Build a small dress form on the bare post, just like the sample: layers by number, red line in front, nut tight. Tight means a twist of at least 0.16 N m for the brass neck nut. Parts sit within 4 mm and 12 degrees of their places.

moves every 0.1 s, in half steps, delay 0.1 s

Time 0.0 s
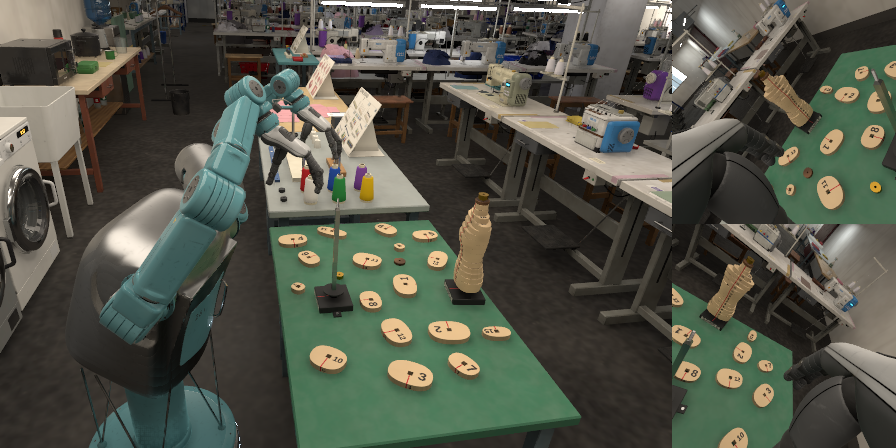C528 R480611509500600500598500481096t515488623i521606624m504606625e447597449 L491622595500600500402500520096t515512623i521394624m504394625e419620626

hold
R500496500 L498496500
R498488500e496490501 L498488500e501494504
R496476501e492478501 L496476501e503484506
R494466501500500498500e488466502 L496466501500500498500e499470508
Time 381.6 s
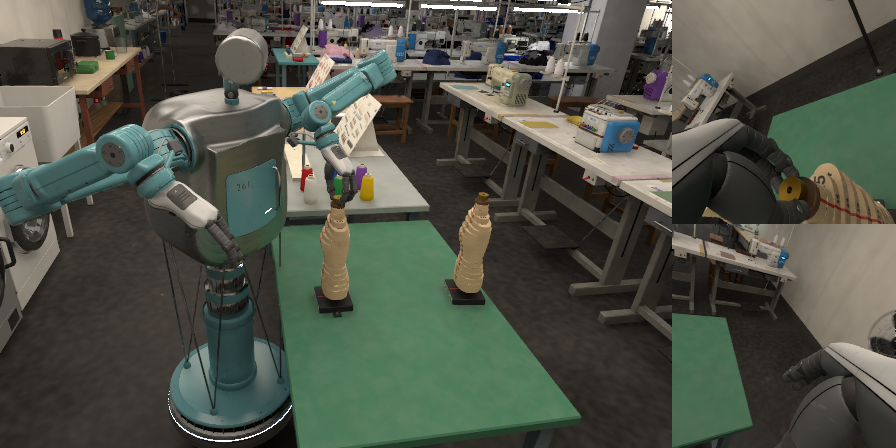C528 R449614437517595525583500444096t515489623i521603625m504604625e358601456 L507634543500600500430500571018t517471624i524436625m506439625e533564617

L500500500500532500500
L500500500500532500500
L500500500500532502500t495470488m500511495
L498500498500532502500
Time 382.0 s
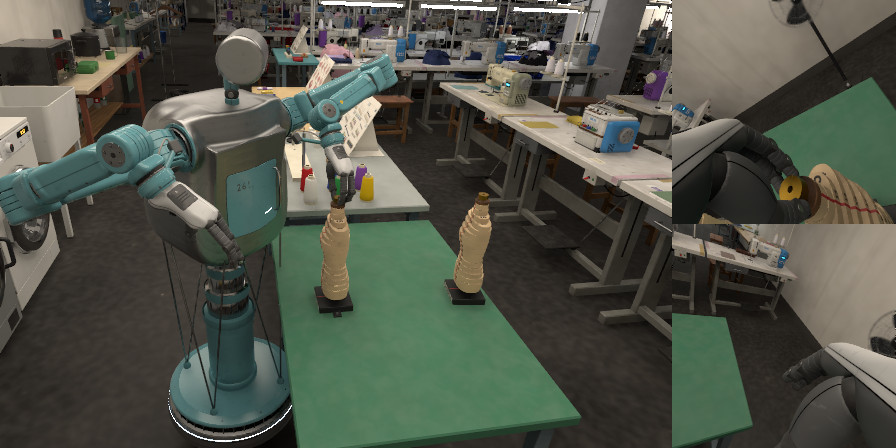C528 R449614437517595525583500444096t515489623i521603625m504604625e358601456 L507634543501600500447501585016t512469624i524436625m506440624e535568624

L494500497500532502500t504473489i497517494
L490500499500532500500t513478491i497517494m499511495e501508522
L488500502502532500500
L487500506502530502500t511491497i497515495
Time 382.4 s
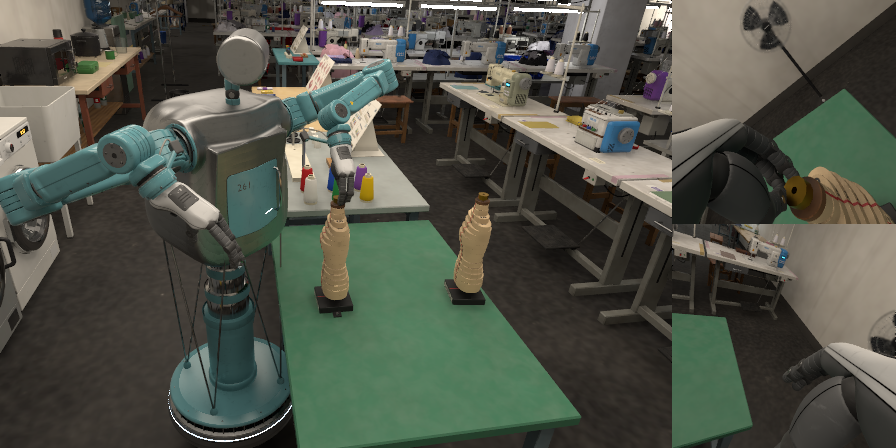C528 R449614437517595526583500444096t515489623i521603625m504604625e358601456 L508634542501600499467501594000t506448616i524440624m507444623e536570629

L487502506502530502500t511490497m498512495
L487502506500532502500t511490496i497517494
L487502506502532502500t511489496m499514494
L487502506502530502500i498518494m500514493
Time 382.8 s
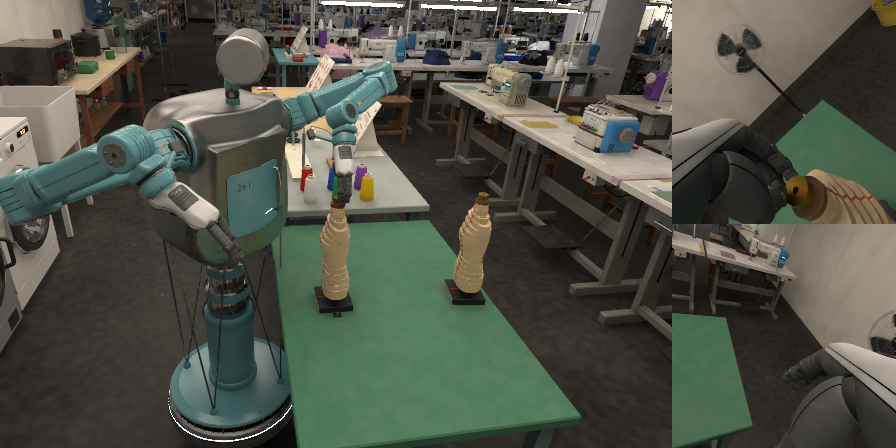C528 R449614437517595525583500444096t515489623i521603625m504604625e358601456 L509634542501600499487501599000t507448617i523438625m505443625e536573632

L487502508502520502500t509498500i499511496m500507495
Lt505517505i501498499m500493498
Lt503531507i501488500m500486500
L485502510502500502500t503534507i501487500m500485500
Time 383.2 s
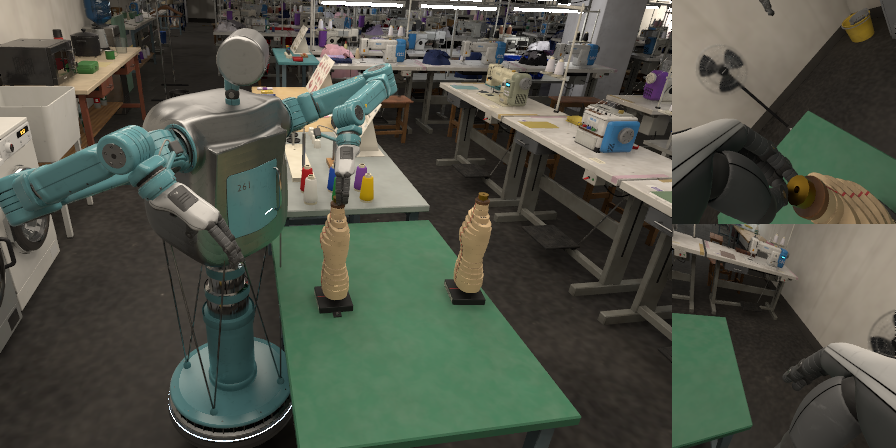C528 R449614437517595526583500444096t515489623i521603625m504604625e358601456 L509634542501600499498501600000t507449617i523437625m506439624e537574633

Lt506538507i501489500m500489501
Lt510533505i501496500
Lt509511501
Lt504498500i500501500
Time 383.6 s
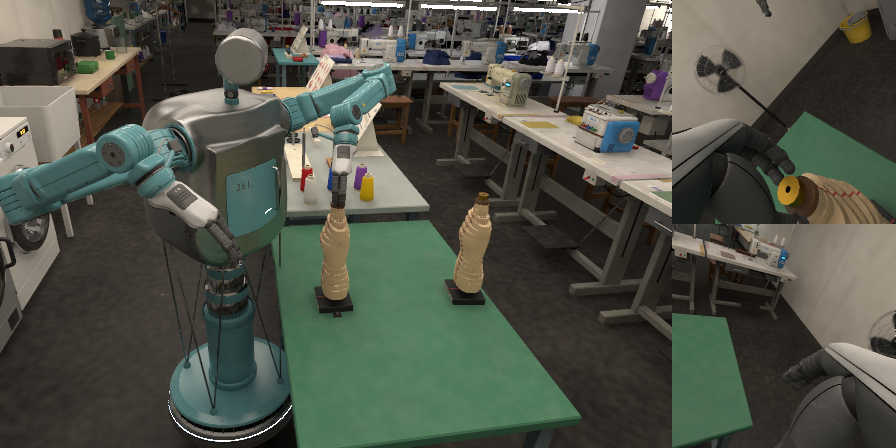C528 R449614437517595525583500444096t515489623i521603625m504604625e358601456 L507634543500600500498500600047t513488624i524425625m506426625e536574633

L500500500t501492500
L500500498500494500500t499495500
L501500496500486500500t499491499i499503499m500504499
L500500498500470500500t499498500i500501500m500501500e496484485
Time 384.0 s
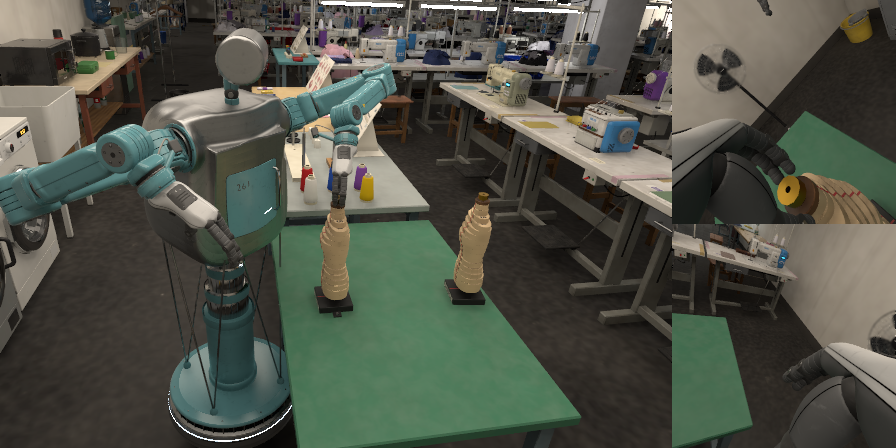C528 R449614437517595525583500444096t515489623i521603625m504604625e358601456 L507634543500600500495500600041t516483624i524426625m506426625e537574632

L500500500500450500500t500496500i500502500m500502500
L500500500500436500500t501489499i500505500m500505499
L500500500500432500500t500498500i500501500m500501500e489466444
L500498498500432500500t500502500i500499500m500498500
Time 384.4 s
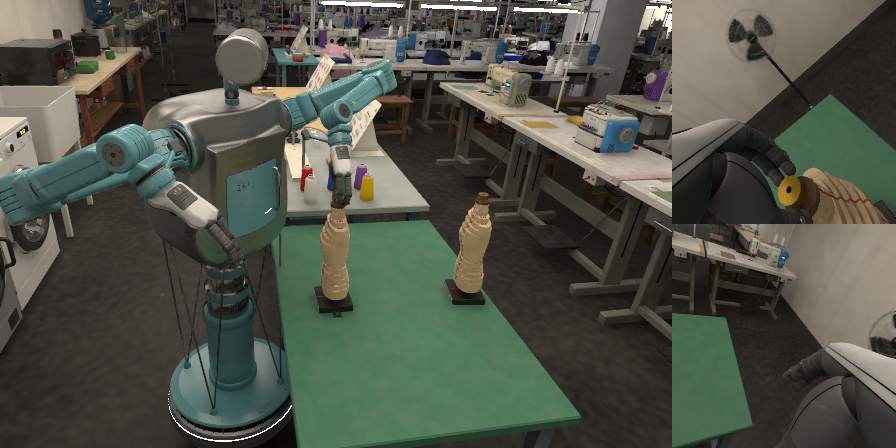C528 R449614437517595525583500444096t515489623i521603625m504604625e358602456 L507635543500600500460500592029t516474624i524430625m506430624e535568625

L500498500500432500500t499506501m500496501
L498500500500430500500e476462422
L498500500500426498500
L500500500500434498500
